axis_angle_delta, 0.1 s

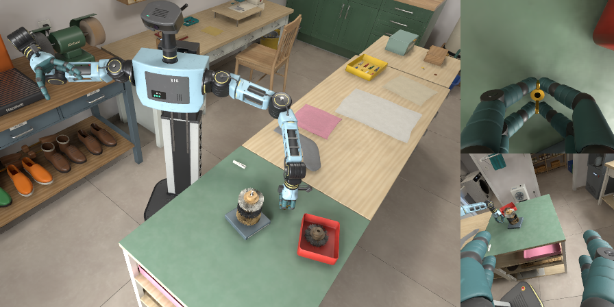R 416 -286 505, 44 78 -44, 78 -58 -25, 112, tips 19 -66 131, 19 66 131, -19 66 131, -19 -66 131. L 410 589 21, 0 0 -100, 99 15 0, 0, tips 19 8 130, 19 -7 131, -19 -8 130, -19 7 130. Base. Camera 1348 393 1158, -73 -5 -68, -13 99 7

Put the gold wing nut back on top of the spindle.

right position: 0.0 0.0 0.0; rotation: 0.38 -0.92 -0.02 0.1
left position: 0.3 -0.5 3.1; rotation: -0.02 0.04 -1.00 1.5; thumb: 0.0 -1.2 -0.6; index: 0.0 2.0 -1.1; middle: 0.0 1.9 -1.1; ring: 0.0 -1.9 -1.1
